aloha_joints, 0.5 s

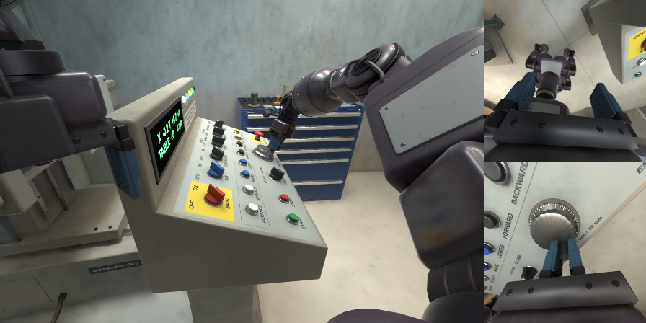R joints -53 125 32 52 -19 65 -41, 625 -711 966, 24 24 -94, 3 -97 -24, 14. L joints 129 36 -62 113 -67 98 -71, 453 -77 1160, 0 0 -100, 0 -100 0, 94. Torso joints 143. Camera 249 -70 1273, 57 -68 -45, -77 -64 0
[2.243, 0.629, -1.074, 1.966, -1.163, 1.716, -1.238, 1.00, -0.919, 2.183, 0.563, 0.900, -0.328, 1.136, -0.711, 0.15, 0.143]

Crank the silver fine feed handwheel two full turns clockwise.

[2.243, 0.629, -1.075, 1.966, -1.163, 1.717, -1.239, 1.00, -0.761, 2.159, 0.528, 1.043, -0.454, 1.098, -0.575, 0.11, 0.143]
